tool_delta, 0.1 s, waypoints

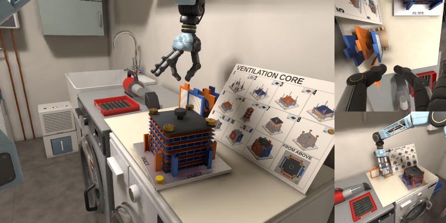R 75 192 931, -6 100 -2, -95 -6 -30, 18, tips 0 -22 176, 30 125 157, 0 19 178, -30 125 157. Base. Camera 402, 1 36 93, 100 -3 0

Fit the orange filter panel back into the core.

R442454505499501484501t500500500i500500500m500500500r500500500 B500500500
